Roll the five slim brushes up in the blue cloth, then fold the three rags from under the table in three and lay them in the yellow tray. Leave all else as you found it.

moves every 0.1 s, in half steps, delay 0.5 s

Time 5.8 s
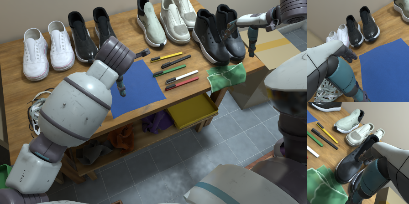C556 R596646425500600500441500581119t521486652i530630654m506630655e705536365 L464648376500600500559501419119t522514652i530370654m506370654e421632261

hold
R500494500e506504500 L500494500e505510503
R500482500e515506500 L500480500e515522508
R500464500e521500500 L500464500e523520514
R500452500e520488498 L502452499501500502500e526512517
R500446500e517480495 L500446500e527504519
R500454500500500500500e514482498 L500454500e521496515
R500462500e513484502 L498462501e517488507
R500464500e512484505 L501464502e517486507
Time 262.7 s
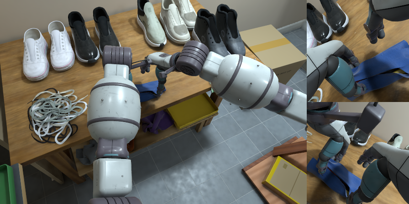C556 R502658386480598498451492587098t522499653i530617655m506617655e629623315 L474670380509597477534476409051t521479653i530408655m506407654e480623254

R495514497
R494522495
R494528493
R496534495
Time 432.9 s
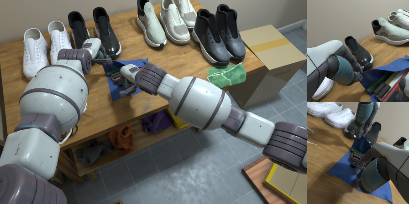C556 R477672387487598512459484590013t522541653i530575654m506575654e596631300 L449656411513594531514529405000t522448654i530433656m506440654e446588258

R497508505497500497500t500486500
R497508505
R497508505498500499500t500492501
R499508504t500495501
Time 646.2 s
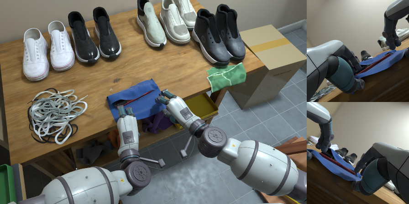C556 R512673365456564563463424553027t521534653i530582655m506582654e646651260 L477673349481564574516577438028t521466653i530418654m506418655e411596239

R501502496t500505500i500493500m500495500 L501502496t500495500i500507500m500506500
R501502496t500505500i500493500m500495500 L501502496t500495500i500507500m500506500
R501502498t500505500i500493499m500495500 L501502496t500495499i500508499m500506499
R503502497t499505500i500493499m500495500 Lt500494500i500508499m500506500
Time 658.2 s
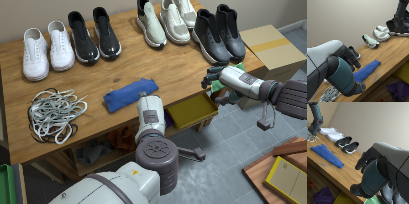C556 R553634352473591533442457570045t521525653i530591654m505591655e694629304 L500634328492591542515542411045t521475653i530409655m506409655e442554196

hold
hold
hold
Le501508496
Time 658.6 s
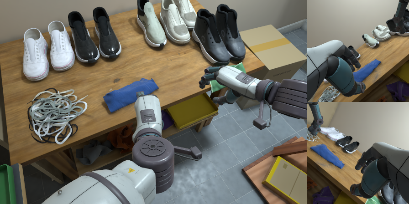C556 R552635353473591532442458570045t521525653i530591654m505591655e693629305 L498635329493591541515542410045t521475653i530409655m506409655e441554196

Le502520487
Le505532482
Le506534479
Le507534481
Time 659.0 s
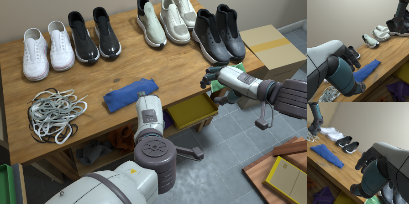C556 R552635353473591532442458570045t521525653i530591654m505591655e693629305 L498635329493591541515542410045t521475653i530409655m506409655e442554196

Le509532481
Le509534481
Le509534483
Le509534483
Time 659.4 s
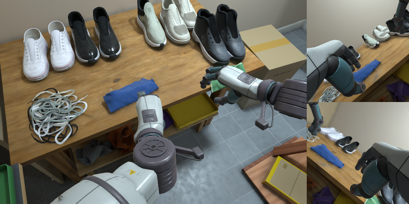C556 R552635353473591532442458570045t521525653i530591654m505591655e693629305 L499635328493591541515542410045t521475653i530409655m506409655e443559193

Le510534484
Le510534484
L502502499e512536484
Le514534483
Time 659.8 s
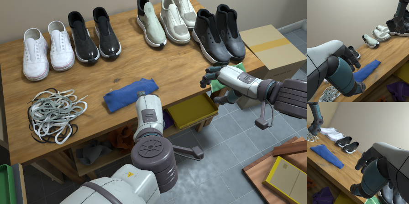C556 R552635353473591532442458570045t521525653i530591654m505591655e693629305 L498634328493591541515542410045t521475653i530409655m506409655e444564190

Le514536485
Le514538485
Le516538485
Le518538484
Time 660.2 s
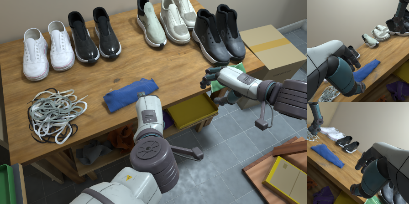C556 R552635353473591532442458570045t521525653i530591654m505591655e693630305 L498635328493591541515542410045t521475653i530409655m506409655e446572187

Le519540486
Le521542485
Le523544485
Le525544486
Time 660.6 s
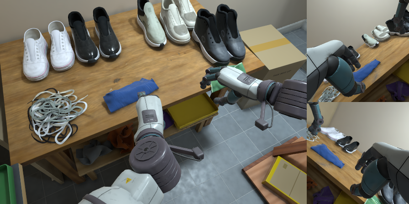C556 R552635353473591532442458570045t521525653i530591654m505591655e693630305 L498635328493591541515542410045t521475653i530409655m506409655e448579183

Le526546488
Le528548488
Le532552488
Le536552489
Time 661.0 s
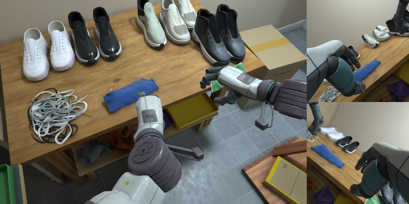C556 R552635353473591532442458570045t521525653i530591654m505591655e693629305 L498634328493591541515542410045t521475653i530409655m506409655e452587180

L501500502e539552490
Le541554492
Le543556491
Le546558493
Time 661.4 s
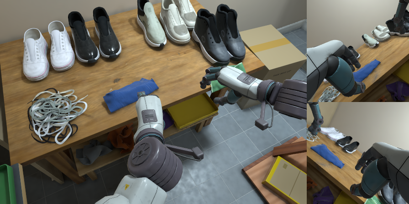C556 R552635353473591532442458570045t521525653i530591654m505591655e693629305 L498635328493591541515542410045t521475653i530409655m506409655e458597177

Le551558495
Le553558497
Le556556500
Le561558503
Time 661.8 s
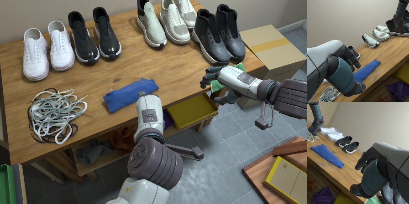C556 R552635353473591532442458570045t521525653i530591654m505591655e693629305 L498635329493591541515542410045t521475653i530409655m506409655e465608175

Le556550504
hold
hold
hold
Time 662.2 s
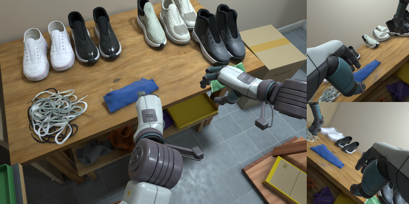C556 R552635353473591532442458570045t521525653i530591654m505591655e693629305 L498634329493591541515542410045t521475653i530409655m506409655e476620174

hold
hold
hold
R500506500e498512492 L501506498e506510498
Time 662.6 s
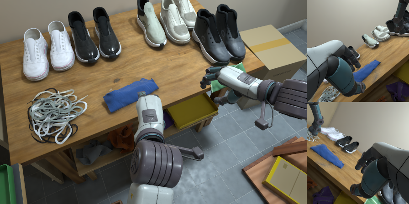C556 R552635353473591532442458570045t521525653i530591654m505591655e693629305 L498634329493591541515542410045t521475653i530409655m506409655e486629174

R501516498e493530483 L501516498e508520500
R501528496498500499500e491546478 L501528498499500498500e506528500
R501530498e489554478 L500530500499500498500e502534501
R500534500e487560479 L500534500e501540504
R500542500e487568479 L500540500e503548503
R500544500e487572479 L500544500500500500500e503552503
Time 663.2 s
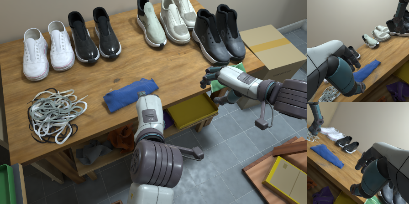C556 R552635353473591532442458570045t521525653i530591654m505591655e693630304 L498635328493591541515542410045t521475653i530409655m506409655e486629174

R500548500e487572477 L500550500e504554501
R498548501e487568477 L500550500e504552501
R499544502e488562481 L500544500e504550501
R501540502e490558486 L500540500e501546502
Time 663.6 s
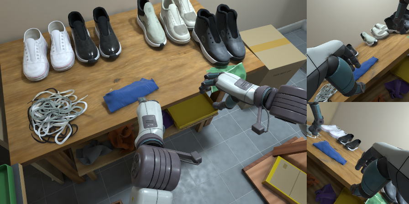C556 R553643352474591531442459570045t521525653i530591654m505591655e691641299 L499642328494591540515541410045t521475653i530409655m506409655e487636174

R500538500e490556488 L500540500e501546502
R500540500e490554488 L498540501e501546502
R500540500e490554488 L501540502e501546502
R500540500e490554488 L501538502e501544502
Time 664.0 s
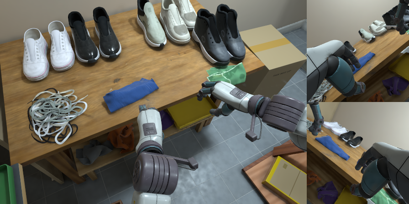C556 R553653352474591531442459570045t521525653i530591654m505591655e688656294 L499653328494591540515541410045t521475653i530409655m506409655e488648174

R500540500e490552488 L500538500e502544501
R500538500e491550490 L500538500e502544501
R500542500e492550488 L500542500e502544499
R500540500e492550488 L498540501e502542499
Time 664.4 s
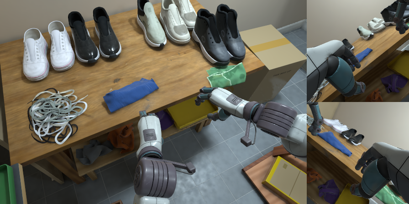C556 R553663352474591531442459570045t521525653i530591654m505591655e686671291 L499663328494591540515541410045t521475653i530409655m506409655e488660174

R498544501e492548486 L498544501e504542499
R499540502e492546488 L501542502e504542499
R501540502e495546489 L501540502e502540499
R500538500e495546489 L500538500e502540499
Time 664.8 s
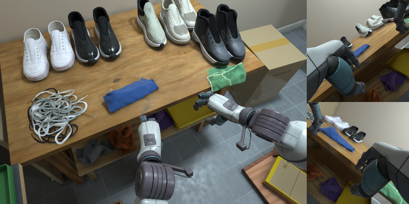C556 R553670352473591531442459570045t521525653i530591654m505591655e684679289 L499670328494591540515541410045t521475653i530409655m506409655e489667174

R500540500e495546489 L500538500e502540499
R500538500e493546490 L500538500e502540499
R500542500e494546487 L500542500e504542499
R500542500e495546489 L500542500e504542499
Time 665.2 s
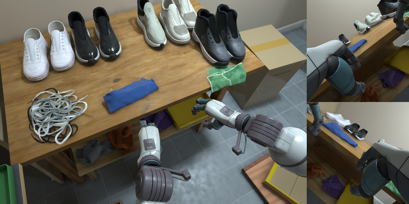C556 R552679352473591531442459570045t521525653i530591654m505591655e683690287 L499679328494591540515541410045t521475653i530409655m506409655e489676174

R501544502e495546489 L501544502e504542499
R499540502e493546490 L501542502e502540499
R498540501e492546488 L500542500e502540499
R500538500e493546490 L500538500e500540500
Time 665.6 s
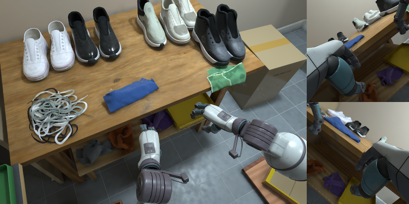C556 R552688352473591531442459570045t521525653i530591654m505591655e681699285 L498687328494591540515541410045t521475653i530409655m506409655e489684174

R500542500e494548487 L500542500e502542499
R500542500e493548490 L498540501e502542499
R500540500e493548490 L498538501e500542500
R500538500e491548490 L500538500e500542500
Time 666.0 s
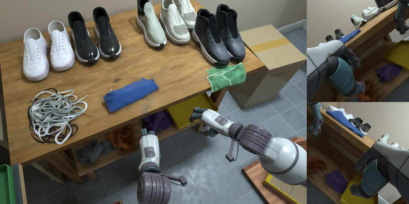C556 R552697353473591531442459570045t521525653i530591654m505591655e680709282 L499697328494591540515541410045t521475653i530409655m506409655e490693174

R500540500e490550488 L500542500501500502500e502544499
R500542500e490550488 L500542500e502546499
R498542501e490552486 L501542502e501546502
R498538501e487552485 L501538502e501544502
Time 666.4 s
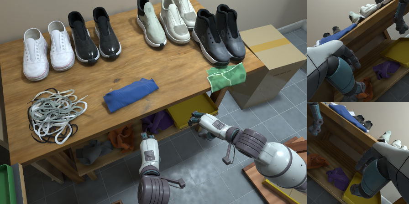C556 R552705353473591531442459570045t521525653i530591654m505591655e678719280 L498705328494591540515541410045t521475653i530409655m506409655e490702174

R500534500e486550488 L500534500e499542502
R500526500e483550493 L500526500e495542504
R500518500e483542493 L500518500e495534504
R501510502502500501500e486526488 L498510501502500499500e499520502
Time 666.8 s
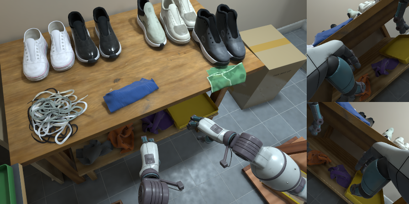C556 R552714353473591531442459570045t521525653i530591654m505591655e676729278 L498714328493591541515541410045t521475653i530409655m506409655e491711174

Re492510486
R500502500
hold
hold
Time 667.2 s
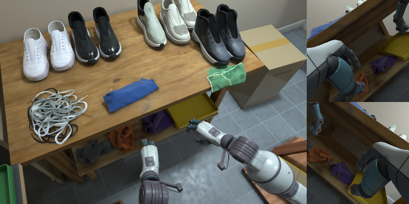C556 R552722353473591531442459570045t521525653i530591654m505591655e672742275 L498721328493591541515541410045t521475653i530409655m506409655e490722176

hold
hold
R499514498e487514483 L502514499e504512501
R499532498498500499500e473536466 L502530499e507532502
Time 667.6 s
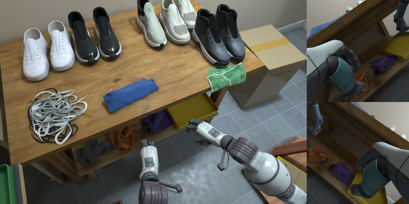C556 R552722353473590533442457569045t521525653i530591654m505591655e671743273 L498722328493591542515542411045t521475653i530409655m506409655e490723176

R500548500e469552459 L500548500498500501500e507548502
R501554502e471556461 L498556501e506550500
R500552500e478554467 L498554501e506550500
R500544500e478552475 L500544500e502548501
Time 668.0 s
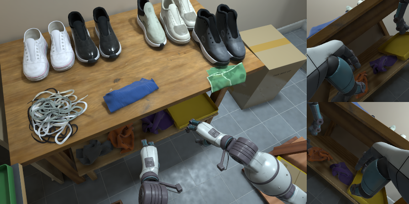C556 R552722353473590533442457569045t521525653i530591654m505591655e671743273 L498722329493591542515542411045t521475653i530409655m506409655e490723176

R500538500e477550480 L500538500e501546504
R500538500e477548480 L500538500e501546504
R500532500e476548482 L500530500e499544504
R500516500e473538485 L500516500502500499500e495534506
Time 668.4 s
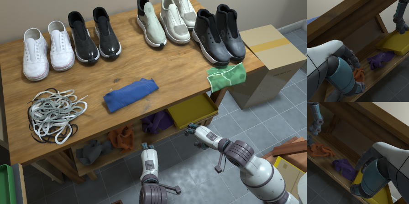C556 R552734353473591531442459570045t521525653i530591654m505591655e664756264 L498734328493591541515541410045t521475653i530409655m506409655e492734175

Re480518489
R500498500502500499500 L500498500
hold
hold
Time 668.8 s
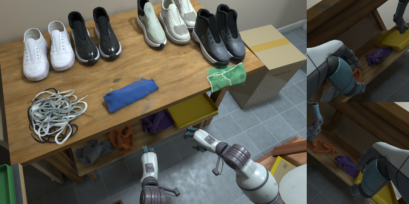C556 R552742353473591531442459570045t521525653i530591654m505591655e659766260 L498742328493591541515541410045t521475653i530409655m506409655e492744176

R499504502 L501504504
R498508509501502502500t500497500i500503500m500503500e511500509 L505510515t500504500i500497500m500497500
R499514517t500493500i500507500m500507500e523498522 L511520530500498500500t500507500i500493500m500493500
R499522525502504501500t500493500e536496535 L517532549t500507500i500493500
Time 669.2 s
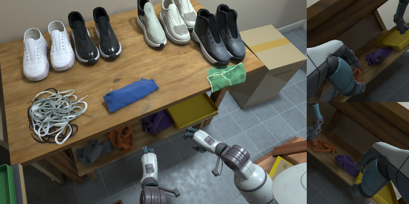C556 R552742353473591532442458569045t521525653i530591654m505591655e657768259 L498742328493591542515542411045t521475653i530409655m506409655e491745176

R498526530503504503500e544494543 L520538561502498501500
R498530534503504503500e545492545 L522542566502498501500
R498530534503504503500e529494529 L522542566502498501500
R500530534503504503500 L522540566504498501500
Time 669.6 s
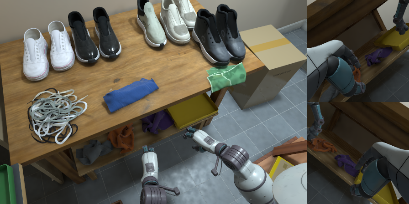C556 R552743354473591533442457570049t521524653i530593654m505593655e658768260 L499743331493591542515542411049t521476653i530408655m506407655e492746178

R500530534503504503500 L522540566504498501500
R498528534503504503500 L522540566502496501500
R498530534503504503500 L522540566502496501500
R498530534505504503500 L523542564
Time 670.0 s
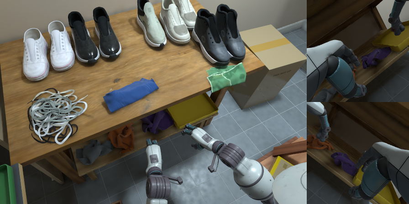C556 R552749362473589536446455571059t521518653i530598654m505598655e667766269 L504752345492590542517543411060t521482653i530402655m506402655e501756192

R499528532 L521540563504498499500
R499522525502502501500 L517532551
R499514519502502501500 L511522536502498501500
R498508509 L505512517
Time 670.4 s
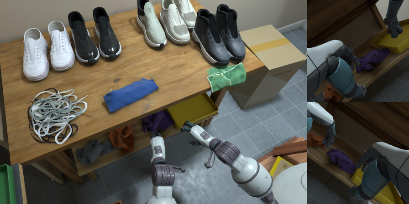C556 R551755369472588538449452572060t521518653i530598654m505598655e667767269 L509761360490589544519545413060t521482653i530402655m506402655e511762205

hold
hold
R500500500
hold
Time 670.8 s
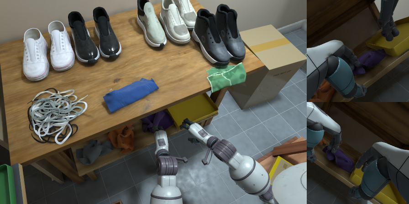C556 R551760375472587540450451571060t521518653i530598654m505598655e667767270 L512767370490589545520546413060t521482653i530402655m506402655e517764212

hold
hold
R501500502
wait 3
L499506502502498499500t500503500i500498500m500497500
L497510505504498501500t500506500i500494500m500494500
L495516506507496502500t500509500i500491500m500491500
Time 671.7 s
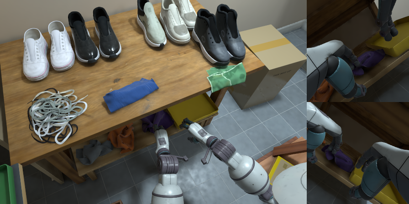C556 R551760376472587541451450571060t521518653i530598654m505598655e666767270 L513768371489589545520547414060t521482653i530402655m506402655e519765214

L495520506509494503500t500509500i500491500m500491500
L496522507509494503500
L496518507509494502500
L495516506507494502500e520504496
L497514505505496503500e505500496
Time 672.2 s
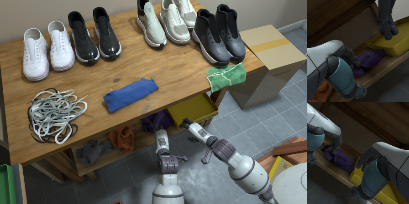C556 R551760376472587541451450571060t521518653i530598654m505598655e666767270 L512769372489587547520548415068t521486653i530398655m506398655e520765214

L497514505e491498498
L497520505e485498500
L497522505e490498501
L498520507
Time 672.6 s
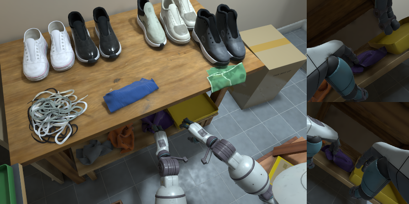C556 R551760376472587541451450571060t521518653i530598654m505598655e666767270 L511773374485584552524554419082t521493653i530391655m505390655e527767212

L498520507
L497520505
L499514502
hold
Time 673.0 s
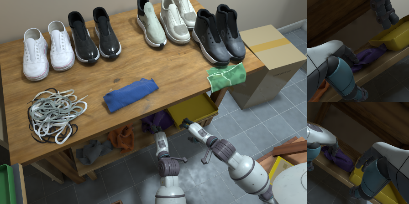C556 R551760376472587541451450571060t521518653i530598654m505598655e666767270 L510777375484583553524556420082t521493653i530391655m505390655e526766212

Lm501501500
Li500501500
Li500502500
L500500500
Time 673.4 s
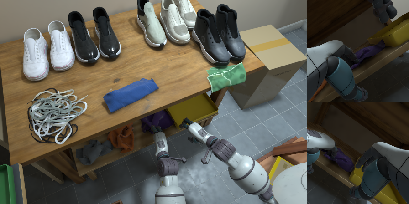C556 R551760376472587541451450571060t521518653i530598654m505598655e666767270 L510780376484583554524556421083t521493653i530390655m505390655e526766212

L499494498m500502499
L501488498
L503482495
L504482493
L505484488m500499501
L506492484i500499500
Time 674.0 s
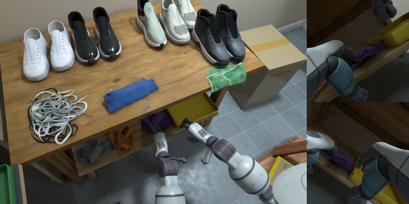C556 R551760376472587541451450571060t521518653i530598654m505598655e666767270 L510780376484583554524556421083t521494653i530390654m506390655e527767212

L507498481
L506500484
L503500489
hold
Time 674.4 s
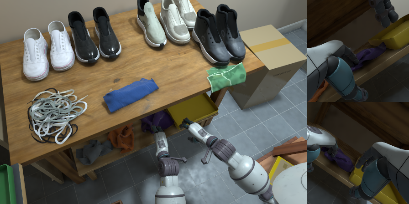C556 R551760376472587541451450571060t521518653i530598654m505598655e666767270 L510777375484583553524556420082t521494653i530391654m506392654e526766212

hold
hold
L499510498
L499520498
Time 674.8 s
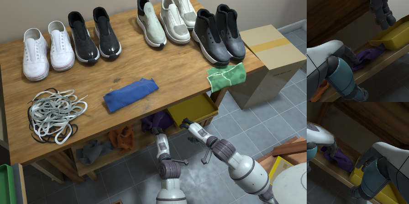C556 R551760376472587541451450571060t521518653i530598654m505598655e666767270 L512776371484583553524556420083t521494653i530391654m506391655e527766208

L498522501
L495518506
L494514508
L495510510
L495510512i500501500
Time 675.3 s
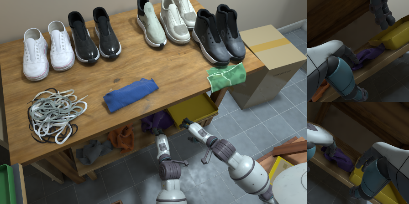C556 R551760376472587541451450571060t521518653i530598654m505598655e666767270 L512777371484583553524556420083t521494653i530391654m506391655e527766207

L495510510m499500500
Li500502500
L499508502
Li500503501
